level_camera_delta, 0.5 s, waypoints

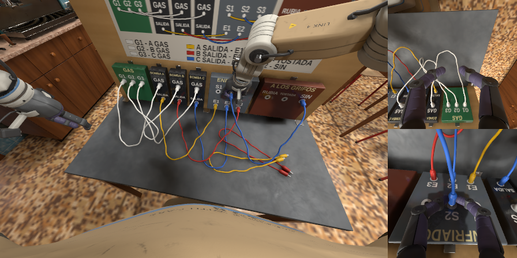R 174 395 473, 5 89 46, -99 0 12, 11, tips 0 -14 146, 0 14 146. L -362 327 246, 4 98 21, -99 0 17, 27, tips 0 22 146, 0 -22 146. Base. Head 0 54. Camera 568, 0 81 58, 100 0 0

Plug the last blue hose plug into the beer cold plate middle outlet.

R501501502500500500489t500516492i500476488 L500500500500500500501t500500500i500500500 B500500500 E500500
